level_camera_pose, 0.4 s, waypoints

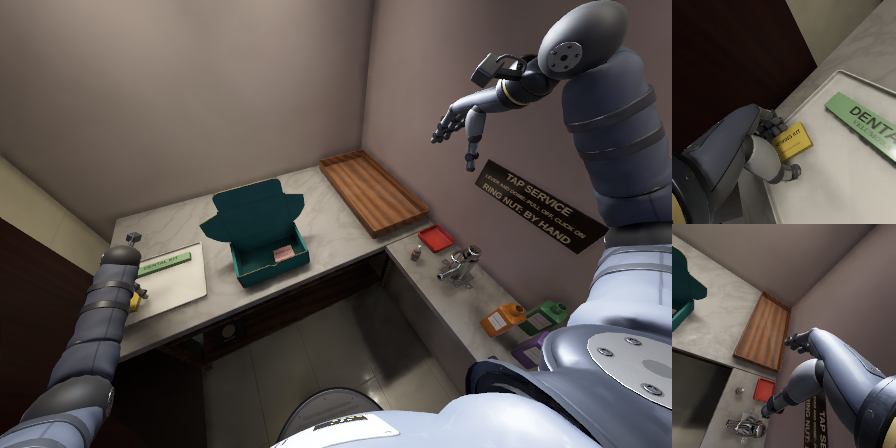R 248 247 436, 0 100 0, -27 0 96, 96, tips 15 -12 123, 21 106 124, 4 106 125, -13 107 122, -28 104 102. L -629 660 292, 0 100 0, 97 0 26, 59, tips 15 -10 124, 21 -84 125, 4 -84 126, -12 -85 121, -27 -86 109. Base. Camera 1490, 0 74 67, 100 0 0
R562562359500600500473500596096t500500500i500500500m500500500r500500500l500500500 L343665323500600500597500526059t500500500i500500500m500500500r500500500l500500500 B500500500

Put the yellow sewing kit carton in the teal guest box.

L344668323500600500597500526046t500493500i500506500m500506500r500509500l499507500
